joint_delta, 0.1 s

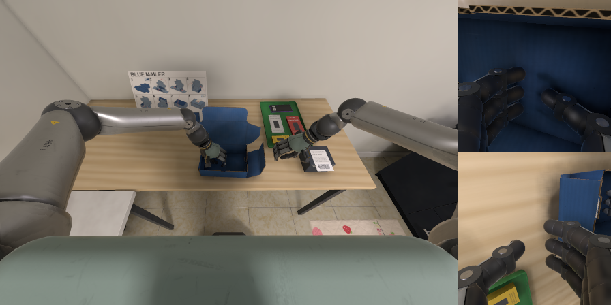R joints 72 62 -87 100 -60 12 40, 501 -237 107, 2 49 -87, 2 87 49, 22, tips 0 -20 145, 23 19 147, 0 19 147, -23 19 147. L joints 81 28 -110 89 -49 2 57, 519 51 23, -1 -33 -94, 6 94 -33, 18, tips 0 16 142, 23 -19 146, 0 -19 147, -23 -19 147. Torso joints 783. Base. Head 0 56. Camera 120 -2 698, 56 0 -83, 0 -100 0

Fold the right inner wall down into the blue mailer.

R460486478454565523462501t500499500i500501501m500501499r500500500 L484496493482515501486533t500533507i500499500m500500499r500500499 T499 B500500500
